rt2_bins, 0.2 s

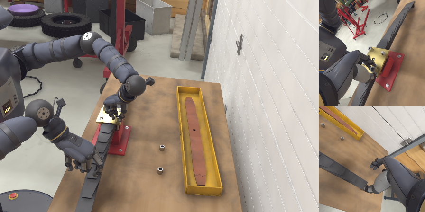R 492 -288 200, 0 0 -100, 100 0 0, 61, tips 15 9 125, 24 85 126, 6 85 126, -10 40 66, -22 39 60. L 519 76 147, 0 0 -100, 82 -57 0, 14, tips 15 -32 124, 24 -62 126, 6 -59 125, -10 -43 56, -22 -42 51. Base. Camera 731 -982 892, -4 85 -53, 99 10 8

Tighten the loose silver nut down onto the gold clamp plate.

0 128 128 128 128 128 128 92 128 128 128 128 128 128 128 128 128 128 128 128 128 128 128 128 128 128 127 127 156 203 129 130 128 128 125 128 128 126 128 128 128 128 128 128 128 128 128 128
